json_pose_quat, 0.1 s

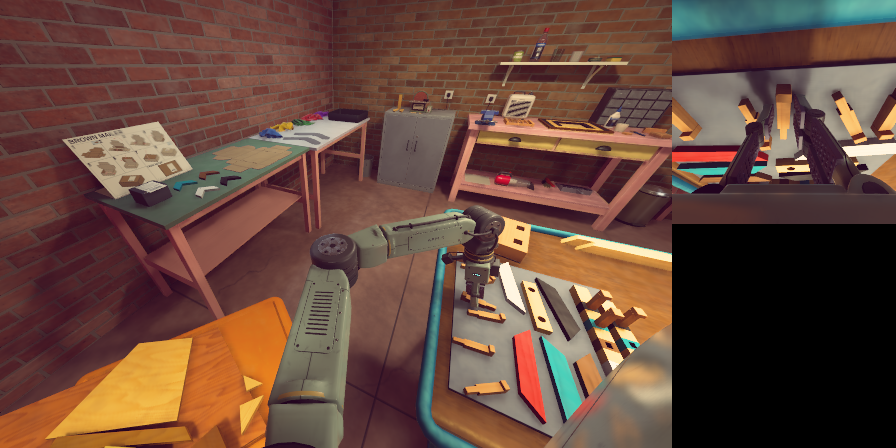R 396 -583 33, -22 -13 -97, 53 -85 0, 25. Base. Head -29 36. Camera 233 -42 579, 71 -39 -58, -48 -88 0
{"arm": {"position": [0.396, -0.583, 0.033], "rotation": [0.035, 0.953, 0.274, -0.124], "gripper": 0.025}, "base": [0.000, 0.000, 0.000], "head": [-0.498, 0.621]}

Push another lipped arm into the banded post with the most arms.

{"arm": {"position": [0.396, -0.584, 0.032], "rotation": [0.034, 0.953, 0.274, -0.124], "gripper": 0.000}, "head": [-0.496, 0.622]}
